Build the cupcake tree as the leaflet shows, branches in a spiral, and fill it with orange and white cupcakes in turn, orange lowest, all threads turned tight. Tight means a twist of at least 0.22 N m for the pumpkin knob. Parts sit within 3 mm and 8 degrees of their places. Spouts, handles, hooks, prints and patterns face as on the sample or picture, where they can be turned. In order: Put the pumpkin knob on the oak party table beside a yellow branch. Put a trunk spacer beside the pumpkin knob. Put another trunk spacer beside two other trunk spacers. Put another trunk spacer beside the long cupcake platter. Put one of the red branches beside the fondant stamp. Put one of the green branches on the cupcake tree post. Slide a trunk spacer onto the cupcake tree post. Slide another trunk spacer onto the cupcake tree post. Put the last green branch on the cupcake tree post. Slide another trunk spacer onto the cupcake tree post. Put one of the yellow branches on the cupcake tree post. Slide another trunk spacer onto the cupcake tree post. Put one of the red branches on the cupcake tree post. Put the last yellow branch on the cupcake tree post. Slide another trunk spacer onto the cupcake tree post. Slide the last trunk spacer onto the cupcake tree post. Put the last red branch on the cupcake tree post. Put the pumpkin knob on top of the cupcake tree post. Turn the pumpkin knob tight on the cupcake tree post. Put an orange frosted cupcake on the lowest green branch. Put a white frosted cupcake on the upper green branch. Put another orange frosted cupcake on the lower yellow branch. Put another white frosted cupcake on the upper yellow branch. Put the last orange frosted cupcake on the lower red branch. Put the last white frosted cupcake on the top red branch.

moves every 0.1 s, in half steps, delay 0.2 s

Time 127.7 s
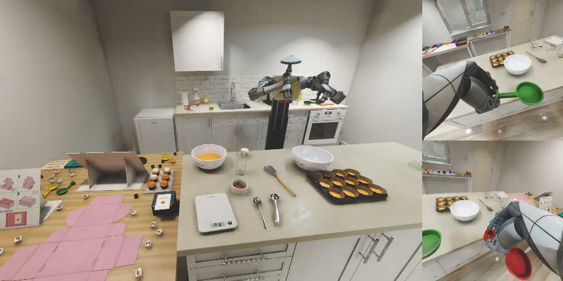C524 R664579618524592469436491424019t516533634i526568635m507567635r489547560e606578700 L719579609462592492480500598018t516467633i526434635m507431635r489454560e800584671

Rt495521493 Lt492481494 B508446514
Rt495521493 Lt492481494 B508449513
Rt495521493 Lt492481494 B507451513
Rt495521493 Lt492481493 B506454512
Rt495521493 Lt492481493 B506457511
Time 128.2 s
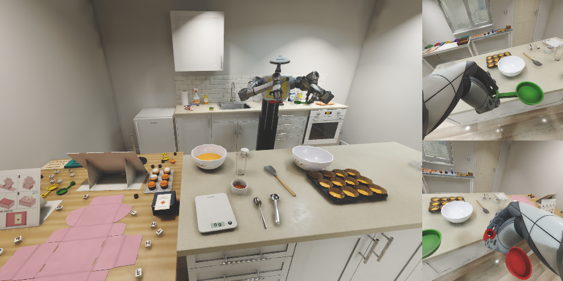C524 R643579615526592470440491421019t516533634i526568635m507567635r489547560e580578694 L698579609462592490475500597018t516467633i526434635m507431635r489454560e775584676

Rt495521493 Lt492481493 B506460510
Rt495521493 Lt492481494 B505462509
Rt495521493 Lt492481494 B505465509
Rt495521493 Lt492481494 B505469508
Rt495521493 Lt492481494 B504472507
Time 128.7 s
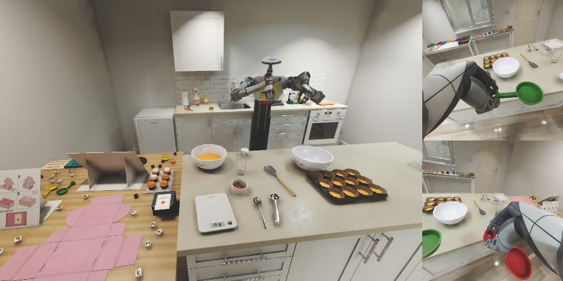C524 R627579612527592471443491418019t516533634i526568635m507567635r489547560e561578689 L682579609463592489471500596018t516467633i526434635m507431635r489454560e756584678

Rt495521493 Lt492481494 B503475506
Rt495521493 Lt492481493 B503478506
Rt495521493 Lt492481493 B503481505
Rt495521493 Lt492481493 B502484504
Rt495521493 Lt492481494 B501488503
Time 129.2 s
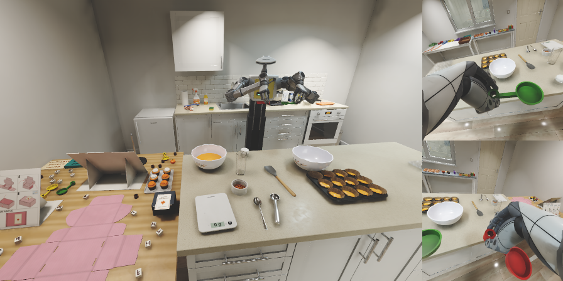C524 R616579610528592472445491417019t516533634i526568635m507567635r489547560e549578684 L672579608463592488468500595018t516467633i526434635m507431635r489454560e744584679

Rt495521493m500492497 Lt492481494 B501491502
Rt495521493 Lt492481494 B501495502
Rt495521493 Lt492481494
Rt495521493 Lt492481494
Rt495521493 Lt492481493
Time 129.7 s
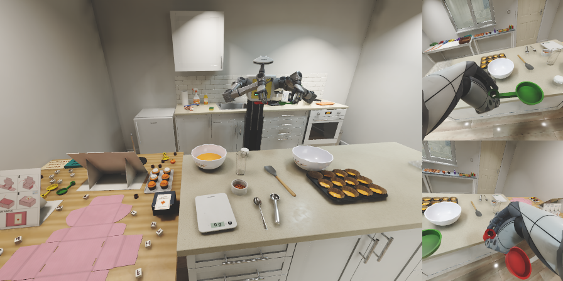C524 R612579609528592472446491416019t516533634i526568635m508567635r489547560e544578683 L667579608463592487467500594018t516467633i526434635m507431635r489454560e739584680

Rt495521493 Lt492481493
Rt495521493 Lt492481493
Rt496521493 Lt492481494
Rt496521493 Lt492481494
Rt496521493 Lt492481494
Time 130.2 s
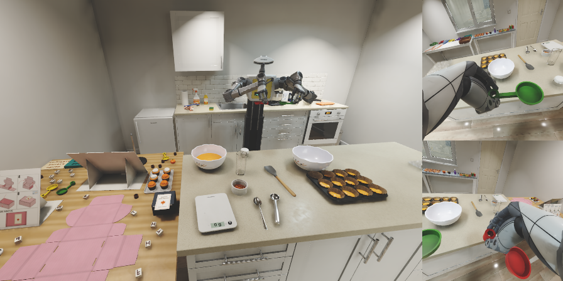C524 R613579609528592472446491416019t516533634i526568635m508567635r489547560e544578683 L668579608463592487467500594018t516467633i526434635m507431635r489454560e739584680

Rt496521493 Lt492481494
Rt496521493 Lt492481494
Rt496521493 Lt492481493
Rt496521493 Lt492481493 B500498500
Rt496521493 Lt492481493 B501495501
Rt496521493 Lt492481494 B502492501
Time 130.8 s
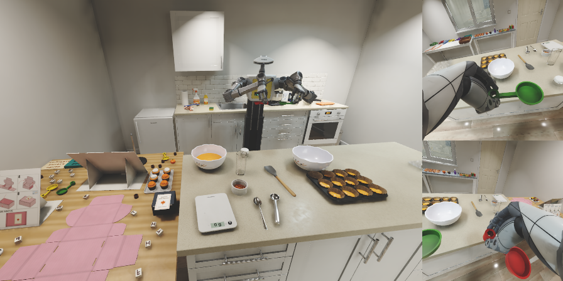C524 R613579609528592472446491416019t516533634i526568635m508567635r489547560e544578683 L668579608463592487467500594018t516467633i526434635m507431635r489454560e739584680

Rt496521493 Lt492481494 B502489501
Rt496521493 Lt492481494 B503485502
Rt496521493 Lt492481494 B504482503
Rt496521493 Lt492481493 B504479503
Rt496521493m499491496 Lt492481493 B504476503
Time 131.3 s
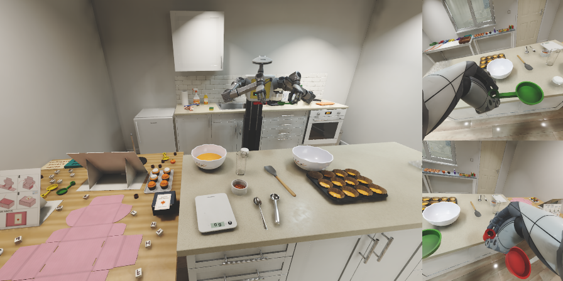C524 R609579608528592472447491416019t516533634i526568635m508567635r489547560e539578681 L664579607463592487467500594018t516467633i526434635m507431635r489454560e735584679

Rt496521493 Lt492481493 B505473503
Rt496521493 Lt492481494 B506469504
Rt496521493 Lt492481494 B506466505
Rt496521493 Lt492481494 B507464505
Rt496521493 Lt492481494 B508461505
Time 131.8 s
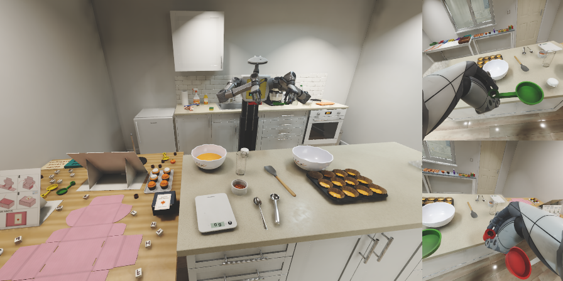C524 R597579605528592473448491415019t516533634i526568635m508567635r489547560e526578677 L652579605463592487466500594018t516467633i526434635m507431635r489454560e722584678

Rt496521493 Lt492481494 B508458505
Rt496521493 Lt492481493 B508455506
Rt496521493 Lt492481493 B509453506
Rt496521493 Lt492481493 B510450506
Rt496521493 Lt492481494 B510448507
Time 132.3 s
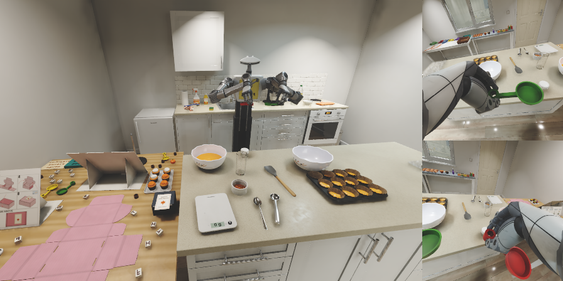C524 R580579600529592473449491414019t516533634i526568635m508567635r489547560e506578671 L636579601463592486464500593018t516467633i526434635m507431635r489454560e702584676

Rt496521493 Lt492481494 B510446508
Rt496521493 Lt492481494 B511443507
Rt496521493 Lt492481494 B511441507
Rt496521493 Lt492481493 B512439508
Rt497521493 Lt492481493 B512437509
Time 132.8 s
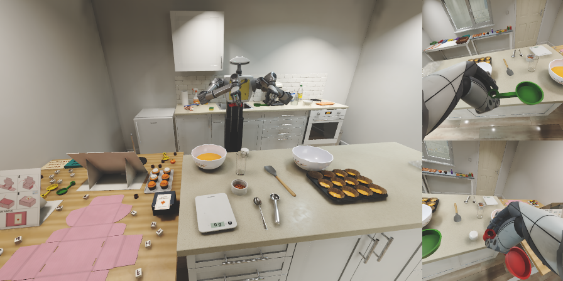C524 R554579593530592474452491413019t516533634i526568635m508567635r489547560e480578662 L609579595464592485461500592018t516467633i526434635m507431635r489454560e675584672

Rt497521493 Lt492481493 B513435509
Rt497521493 Lt492481494 B513434509
Rt497521493 Lt492481494 B513433509
Rt497521493 Lt492481494 B513431509
Rt497521493 Lt492481494 B514430509
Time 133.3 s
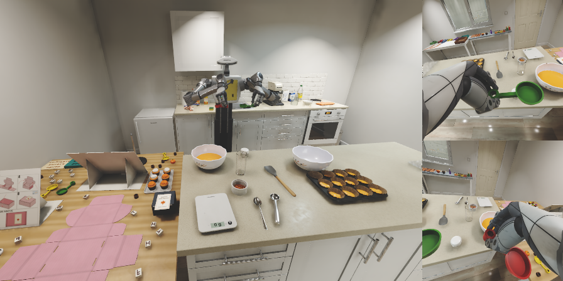C524 R528579585531592475454491411019t516533634i526568635m508567635r489547560e449578650 L584579589464592484458500591018t516467633i526434635m507431635r489454560e644584667

Rt497521493 Lt492481494 B514429509
Rt497521493 Lt492481493 B514428509
Rt497521493 Lt492481493 B514428509
Rt497521493 Lt492481493 B514427510
Rt497521493 Lt492481494 B514426510
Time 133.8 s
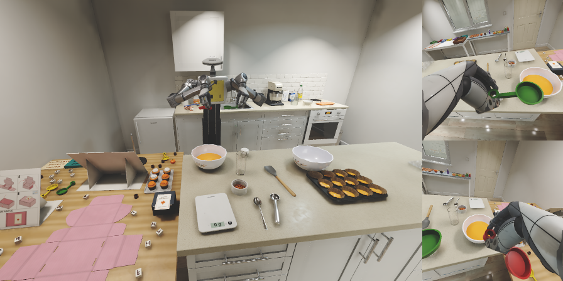C524 R493579572532592476458491410019t516533634i526568635m508567635r489547560e415578636 L548579578465592482455500589018t516467633i526434635m507431635r489454560e609584660

Rt497521493 Lt492481494 B514426510
Rt497521493 Lt492481494 B514426510
Rt497521493 Lt492481494 B515426510
Rt497521493 Lt492481493 B515426509
Rt497521493 Lt492481493 B514427509
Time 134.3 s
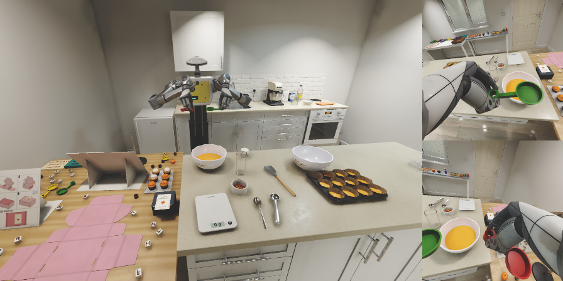C524 R461579559532592477461491408019t516533634i526568635m508567635r489547560e380578620 L516579568466592481452500587018t516467633i526434635m507431635r489454560e573584651

Rt497521493 Lt492481493 B514427510
Rt497521493 Lt492481494 B514428510
Rt497521494 Lt492481494 B514428509
Rt497521494 Lt492481494 B514429509
Rt497521493 Lt492481493 B514430509
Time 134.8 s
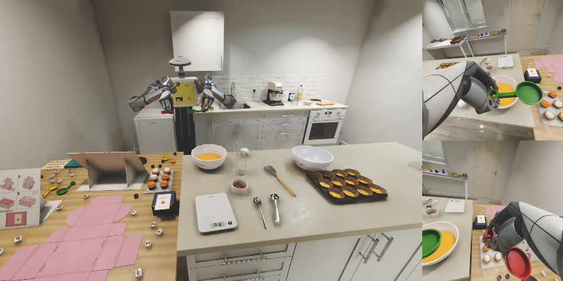C524 R429579545533592479465491407019t516533634i526568635m508567635r489547560e346578603 L483579555467592480448500586018t516467633i526434635m507431635r489454560e538584641

Rt497521493 Lt492481493 B513432509
Rt497521493 Lt492481493 B513432509
Rt497521493 Lt492481494 B513434509
Rt497521493 Lt492481494 B513436509
Rt497521493 Lt492481494 B512438508
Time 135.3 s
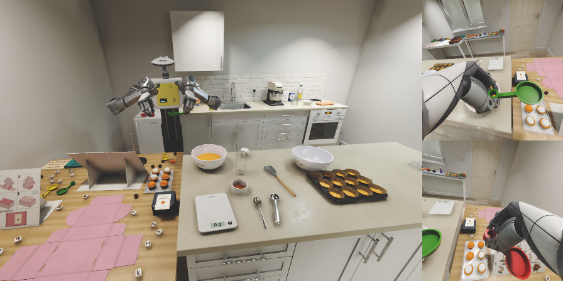C524 R401579531534592480468491406019t516533634i526568635m508567635r489547560e314578585 L456579543467592479446500584018t516467633i526434635m507431635r489454560e504584630

Rt497521493 Lt492481493 B511439508
Rt497521493 Lt492481493 B511441508
Rt497521493 Lt492481493 B511443508
Rt497521493 Lt492481494 B511445507
Rt497521493 Lt492481494 B510448506
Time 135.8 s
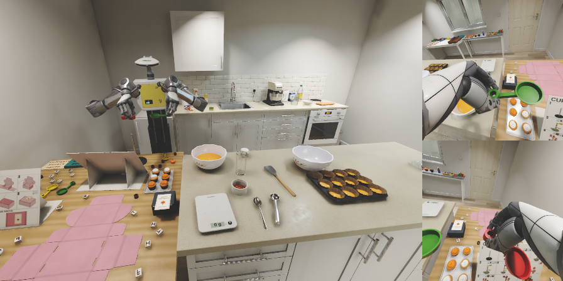C524 R373579516535592481471491405019t516533634i526568635m508567635r489547560e286578569 L426579530468592478443500582018t516467633i526434635m507431635r489454560e475584619

Rt497521493 Lt492481494 B510450506
Rt497521493 Lt492481493i499507498 B509453507
Rt497521493 Lt492481493 B508455506
Rt497521493 Lt492481493 B508458505
Rt498521493 Lt492481494i498507498 B508461505
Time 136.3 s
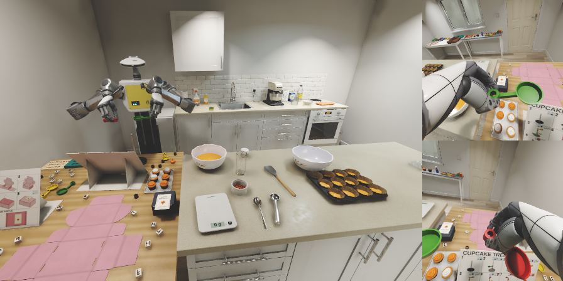C524 R351579504535592482474491404019t516533634i526568635m508567635r489547560e264578554 L404579519469592477441500580018t516467633i526434635m507431635r489454560e451584610

Rt498521493 Lt492481494 B507464505
Rt498521493 Lt492481494 B506467505
Rt498521493 Lt492481494 B506469504
Rt498521493 Lt492481494 B505472504
Rt498521493 Lt492481494 B504476503
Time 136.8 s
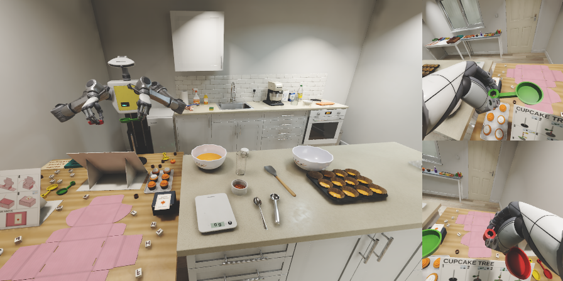C524 R335579494536592483476491403019t516533634i526568635m508567635r489547560e247578543 L388579511469592476439500579018t516467633i526433635m507431635r489454560e433584602

Rt498521493i498489497 Lt492481493m500511495 B504479502
Rt498521493 Lt492481493 B504482502
Rt498521493 Lt492481494 B503486502
Rt498521493 Lt492481494m499510496 B502489502
Rt498521493 Lt492481494 B501492501
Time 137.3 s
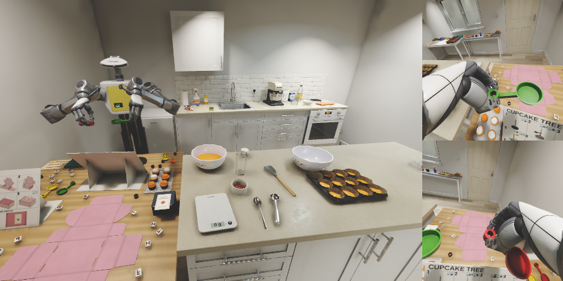C524 R326579488536592483477491403019t516533634i526568635m508567635r489547560e237578536 L379579505469592476438500579018t516467633i526433635m507431634r489454560e423584597

Rt498521493 Lt492481493 B501495501
Rt498521493 Lt492481493
Rt498521493 Lt492481494
Rt498521493 Lt492481494
Rt498521493 Lt492481494
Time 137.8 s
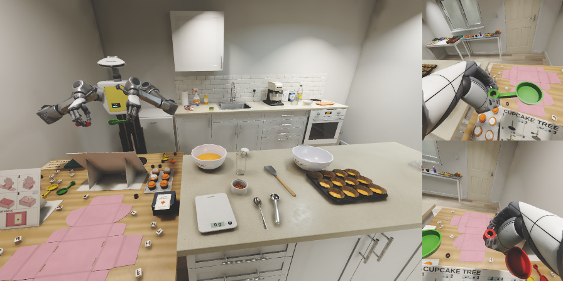C524 R323579487536592483477491403019t516533634i526568635m508567635r489547560e234578534 L376579504470592476438500578018t516467633i526433635m507431634r489454560e419584596

Rt498521493 Lt492481494
Rt498521493 Lt492481494
Rt498521493 Lt492481493
Rt498521493 Lt492481493
Rt498521493 Lt492481493
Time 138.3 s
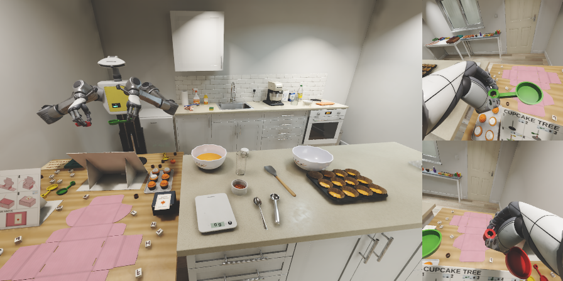C524 R324579487536592483477491403019t516533634i526568635m508567635r489547560e234578534 L376579504469592476438500578018t516467633i526434635m507431634r489454560e420584596

Rt498521493 Lt492481494
R488498503t498521493 Lt492481494
R456500502499496498500t498521493 Lt492481494
R426510503498490497500t498521493 Lt492481494
R411540509495480492500t498521493 Lt492481494
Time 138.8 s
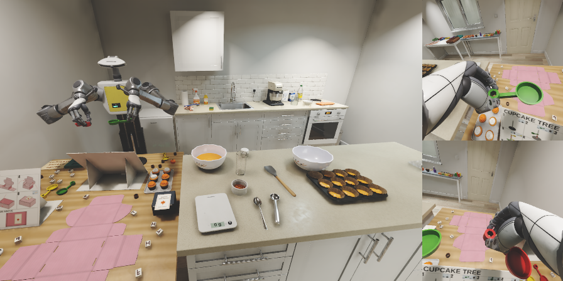C524 R323579487536592483477491403019t516533634i526568635m508567635r489547560e233578534 L376579504469592476438500578018t516467633i526433635m507431634r489454560e420584596

R411568521488474489500t498521493 Lt492481493
R420582530482474487500t498521493e369572577 Lt492481493
R431586537480476487500t498521493e380572591 Lt492481493
R438586547475486487500t498521493e398580604 Lt492481494
R439588553473496487500t498521493 Lt492481494
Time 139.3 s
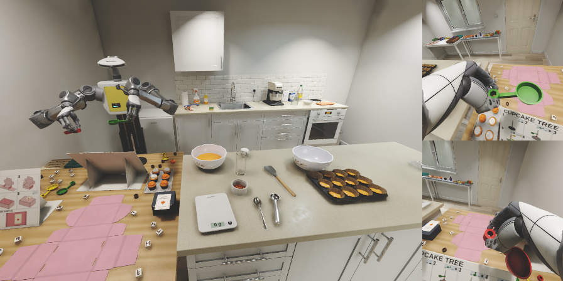C524 R302592491546587482494483402019t516533634i526568635m508567635r489547560e203592547 L376579504469592476438500578018t516467633i526433635m507431634r489454560e420584596

R445590554477506491500t498521493 Lt492481494
R449594554485516495500t498521493 Lt492481494
R455598552495522496500t498521493e490584599 Lt492481493
R460598552503526498500t498521493e501574590 Lt492481493
R465598553507528500500t498521493e512568582 Lt492481493
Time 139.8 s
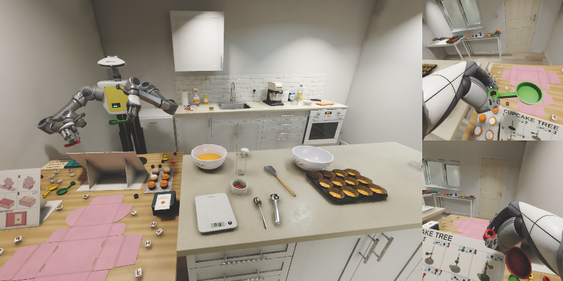C524 R285616504553578465493463407019t516533634i526568635m508567635r489547560e183615578 L376579504469592476438500578018t516467633i526434635m507431634r489454560e420584596

R469598555512530500500t498521493m499490495e519562578 Lt492481494
R471596559514530500500t498521493e524556575 Lt492481494
R473592562517530501500t498521493e529552574 Lt492481494
R475588568519532500500t498521493e530548573 Lt492481494
R476584574519534500500t498521493e535544573 Lt492481493
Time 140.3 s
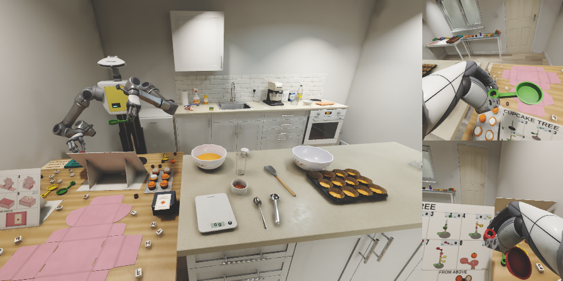C524 R275643518544580458469470410019t516533634i526568635m507567635r489547560e185633603 L376579504469592476438500578018t516467633i526434635m507431634r489454560e419584596

R481578581518532503500t498521493e537540573 Lt492481493
R485570588519532504500t498521493e541536576 Lt492481493
R489562595519532504500t498521493e547532577 Lt492481494
R494558599517530504500t498521493e548530579 Lt492481494
R507558600515526505500t498521493e549526576 Lt492481494
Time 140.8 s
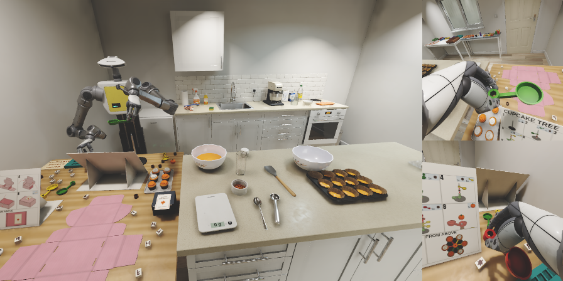C524 R269665539531587461444484419019t516533634i526568635m507567635r489547560e194643625 L376579504469592476438500578018t516467633i526433635m507431634r489454560e419584596

R517556596512522504500t498521493e549518569 Lt492481494
R524552578507516503500t498521493e542512554 Lt492481493
R523542554504510502500t498521493 Lt492481493
R513522525t498521493 Lt492481493
R503506508t498521493 Lt492481494
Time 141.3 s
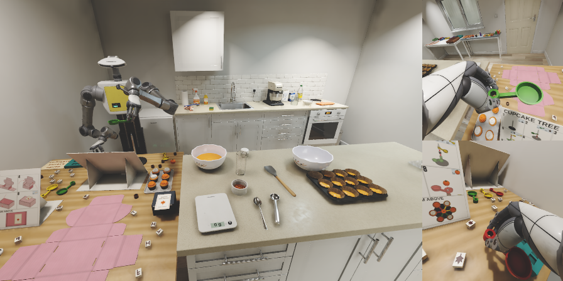C524 R271680564521591465427491432019t516533634i526568635m507567635r489547560e205648645 L376579504469592476438500578018t516467633i526434635m507431634r489454560e419584596

Rt499521493 Lt492481494
Rt499521493 Lt492481494
R499502503t499521493 Lt492481493
R499516503t499521493 Lt492481493
R499528506t499521493m499491496 Lt492481493
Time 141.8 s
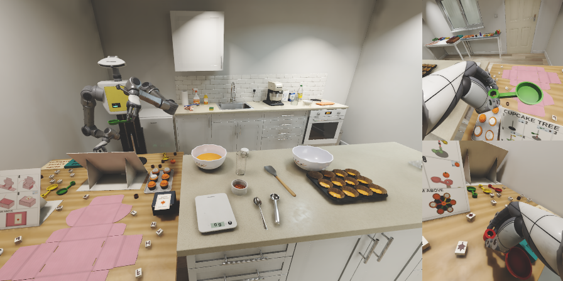C524 R272683568520592466426491433019t516533634i526568635m507567635r489547560e207649648 L376579504469592476438500578018t516467633i526434635m507431634r489454560e419584596

R499532506t499521493 Lt492481494
R499528506t499521493i498488496 Lt492481494
Rt498521493e496500493 Lt492481494
Rt498521493 Lt492481493
R498500501t498521493 Lt492481493
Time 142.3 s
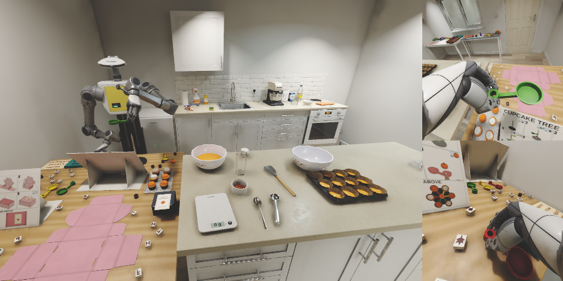C524 R272690568519592466426491433018t516533634i526569635m507567635r489547560e207649649 L376579504469592476438500578018t516467633i526434635m507431634r489454560e419584596

Rt498521493 Lt492481493
Rt499514496i499492498m500494498 Lt492481494
Rt500503499i500498499m500499499 Lt492481494
Rt500499500i500501500m500501500 Lt492481494
Lt492481493m500510496
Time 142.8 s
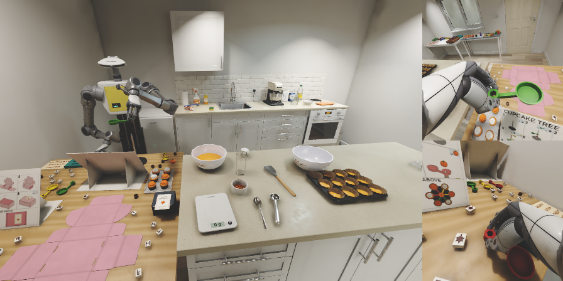C524 R272691569520592466426491433019t516533634i526569635m507567635r489547560e206649648 L376579504469592476438500578018t516467633i526433635m507431634r489454560e419584596

Rt500499500i500501500m500501500 Lt492481493
Rm500502500 Lt492481493
Rt499497500i500504500m500505500 Lt492481493
Rt499493500i499507500m500508501r500498504 Lt492481493
Rt499491500i499509500m500510501r501497507 Lt492481493
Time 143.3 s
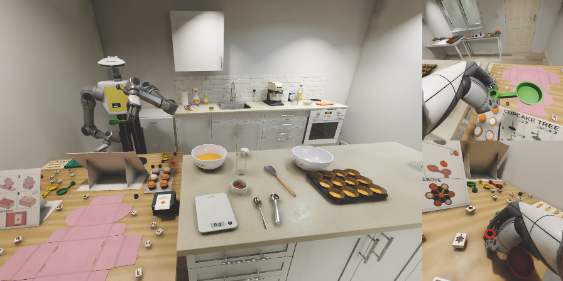C524 R272691569520592466426491433023t515531634i526571636m507568635r489547560e206649648 L376579504469592476438500578018t516467633i526433635m507431634r489454560e419584596

Rt498490500i500510500m500511500r501497507 Lt492481494
Rt498489500i500511500m500511500r500499506 Lt492481494
Rt498489500i500510500m500510500r500500504 Lt492481494
Rt498490499i500506500r500500503 Lt492481493
Rt499492499 Lt492481493
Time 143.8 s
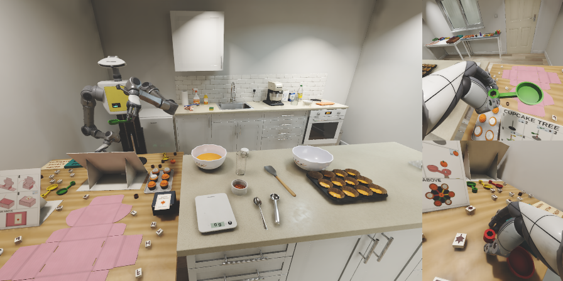C524 R272691569520592466426491433044t514521634i526582636m507581635r489543567e206649648 L376579504469592476438500578018t516467633i526434635m507431634r489454560e419584596

Rt499493499r500500501 Lt492481493
Lt492481494
Lt492481494
R501498502 Lt492481494
Rt500499501 Lt492481493
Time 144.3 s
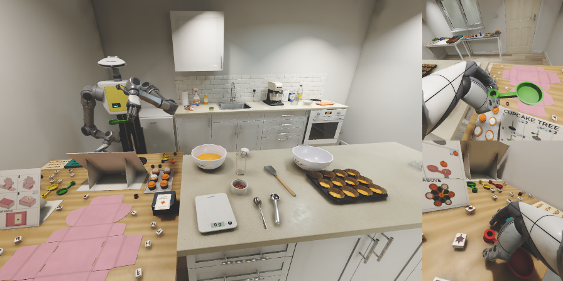C524 R272691569520592466426491433063t512510633i526590636m507589636r489544571e206649648 L376579504469592476438500578018t516467633i526433635m507431634r489454560e419584596

R500496500 Lt492481493
R498492501t500503501 Lt492481493
R498480501t501503500 Lt492481494
R496468498500498500500 Lt492481494
R493464485500494500500t500502500 Lt492481494
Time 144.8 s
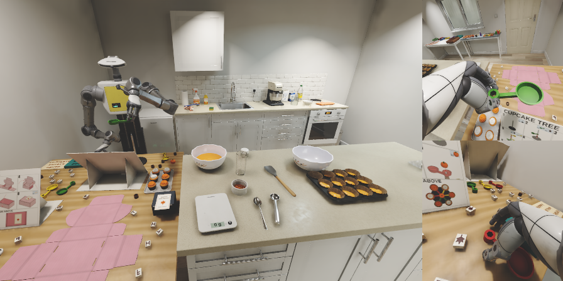C524 R272690568520592466426491433064t512509634i526590636m507589636r489544571e207649648 L376579504469592476438500578018t516467633i526433635m507431634r489454560e419584596

R485464465501486502500 Lt492481493
R473460432505474504500e449484428 Lt492481493
R465460408507466503500e430472402 Lt492481493
R465470397505462504500e423458395 Lt492481494
R469480396503458505500e426448395 Lt492481494i498508497
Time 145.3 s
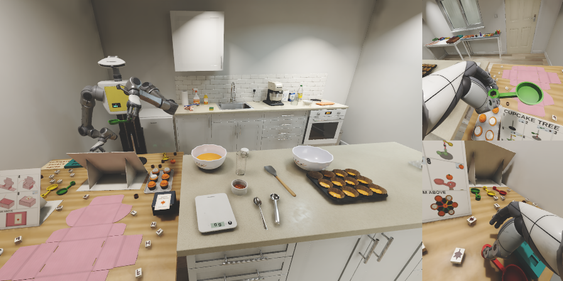C524 R269681560522593470434491425061t512512634i526590636m507589636r489544571e200647640 L377579504469592476438500578018t516467633i526433635m507431634r489454560e419584596

R472484397504456507500e431438397 Lt492481494
R478486395503456505500e440430396 Lt492481493
R485488395502456503500 Lt492480494i499507498
R491490397502454503500 Lt492481493
R498488397502452503500 Lt492481494
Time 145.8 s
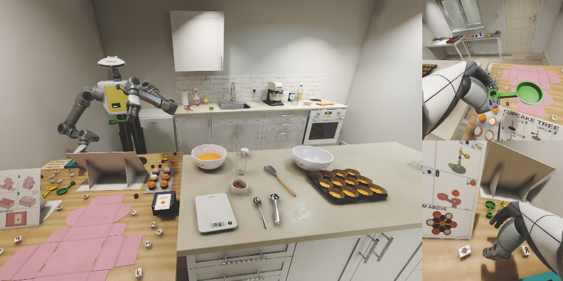C524 R261676532526595485469493405061t512512634i526590636m507589636r489544571e181632612 L376579504469592476438500578018t516467633i526434635m507431634r489454560e419584596

R507486400501452502500e489422398 Lt492481493
R515486405501450502500 Lt492481493
R517484411500448500500 Lt492481493
R518482417500446500500 Lt492481494
R518482429500446500500 Lt492481494
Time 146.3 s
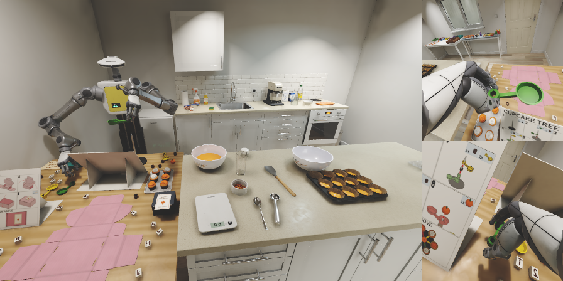C524 R261673507527596498510495401061t512512634i526590636m507589636r489544571e175611585 L376579504470592476438500578018t516467633i526434635m507431634r489454560e419584596

R511482450502452499500 Lt492481494
R503484467502458499500 Lt492481493
R492486479501458502500e536432441 Lt492481493
R480488499499456503500e524468468 Lt492481493
R474490519501452502500e515498486 Lt492481494
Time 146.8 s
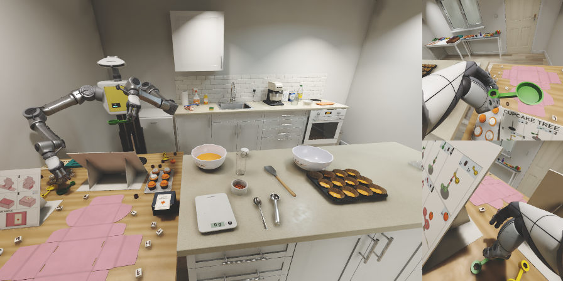C524 R264670488525596513556496417061t512512634i526590636m507589636r489544571e181585560 L376579504470592476438500578018t516467633i526434635m507431634r489454560e420584596

R457492537504448502500 Lt492481494
R442494551504444502500 Lt492481494
R433496555503444501500 Lt492481493
R429500555506446501500 Lt492481493
R425502553507446503500 Lt492481493
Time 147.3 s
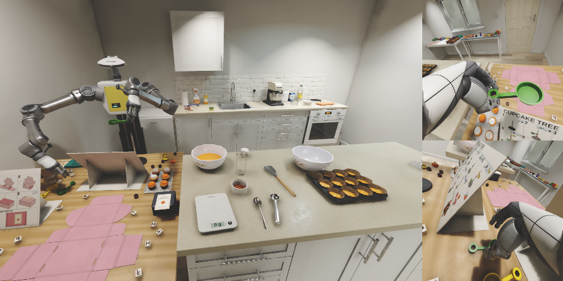C524 R254667493514596522589498454061t512512634i526590636m507589636r489544571e182582559 L376579504469592476438500578018t516467633i526434635m507431634r489454560e420584596

R426504547507446503500 Lt492481494
R426504540507444503500 Lt492481494
R427502537505444504500e520506483 Lt492481494
R428502532505444504500e523504480 Lt492481493
R428504529505442504500e528510477 Lt492481493
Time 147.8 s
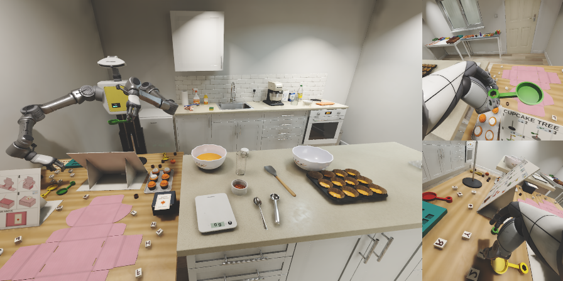C524 R233667505500596529600498504061t512512634i526590636m507589636r489544571e180583560 L376579504469592476438500578018t516467633i526434635m507431634r489454560e420584596

R432504527506442506500e529512479 Lt492481493
R432504524506442506500e530504476 Lt492481494
R431506523507442507500e528502477 Lt492481494
R434506519505442508500 Lt492481494
R434508519503442508500 Lt493481494
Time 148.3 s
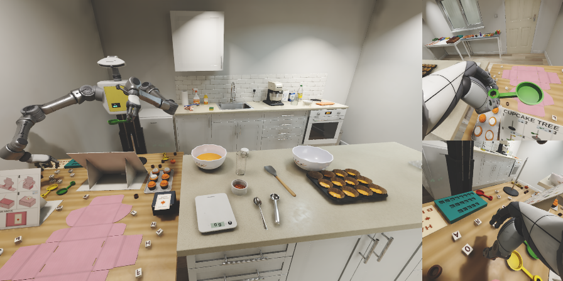C524 R214668512484595527583499555061t512512634i526590636m507589636r489544571e184583557 L376579504469592476438500578018t516467633i526434635m507431634r489454560e420584596

R434510519503442508500 Lt493481493
R433516517503442508500 Lt493481493
R436522515503444508500 Lt492481493
R448530512503454508500 Lt492481494
R462536510502466506500 Lt493481494
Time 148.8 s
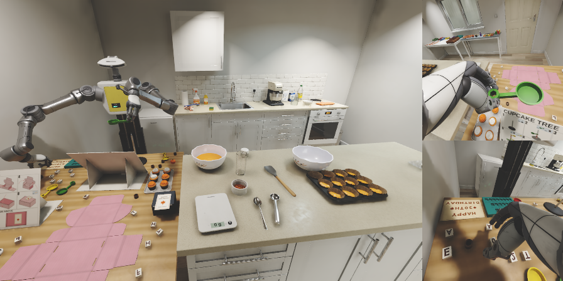C524 R197670515469594517548500588061t512512634i526590636m507589636r489544571e184583556 L376579504469592476438500578018t516467633i526434635m507431634r489454560e420584596

R479526508500482504500 Lt493481494
R494508506500494504500 Lt493481493
Lt493481493
Lt493481493
Lt493481494
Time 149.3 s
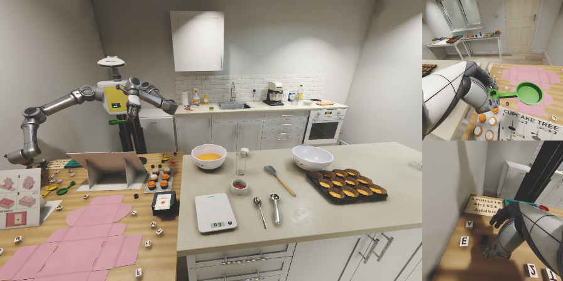C524 R186677517463592508519499598061t512512634i526590636m507589636r489544571e185586558 L376579504469592476438500578018t516467633i526434635m507431634r489454560e420584596

Lt493481494
R502498503 Lt493481494
Lt493481494
Lt493481493
R502496503 Lt493481493
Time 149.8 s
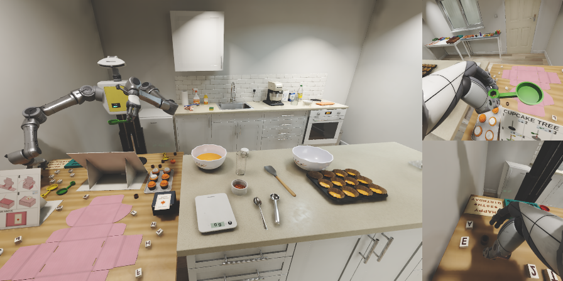C524 R186677517462592508518499598061t512512634i526590636m507589636r489544571e185586558 L376579504469592476438500578018t516467633i526434635m507431634r489454560e420584596

Lt493481493
Lt493481494
R497506509t500503500i500497500m500496500 Lt493481494
R489520519t501506500i500493500m500493500 Lt493481494
R487532520t502509500i500490500m500490500 Lt493481494
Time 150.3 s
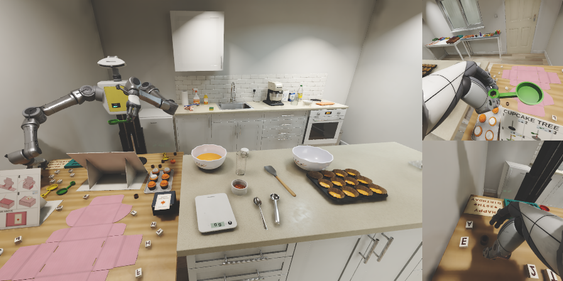C524 R186677517462592508518499598061t512512634i526590636m507589636r489544571e185586558 L376579504469592476438500578018t516467633i526434635m507431634r489454560e420584596

R489540516t502511500i500489500m500489500e515522498 Lt493481493
R495542510t502510500i500489500m500489500 Lt493481493
R500540507t502510500i500489500m500489500 Lt493481493
R500530504t502510500i500494500m500494500 Lt493481494
R500512504t501505500i500494500m500494500 Lt493481494
